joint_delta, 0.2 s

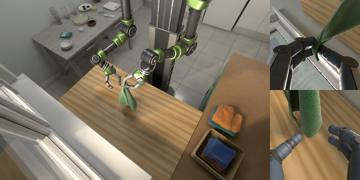R joints 11 -5 89 53 -109 -5, 451 -102 961, 45 70 -56, 89 -43 17, 49, tips 0 -33 146, 12 33 147, -12 33 147. L joints -18 -12 128 -6 -88 -56, 477 41 1114, 53 -64 -56, 11 70 -70, 0, tips 0 7 143, 12 -7 145, -12 -5 145. Torso joints 807. Base. Camera 820 407 1833, -40 -35 -85, -57 82 -7

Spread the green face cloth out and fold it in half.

R500500500500500500501t500500500i500500500m500500500 L499495501498510493500t500485492i500514493m500511495 B500500500
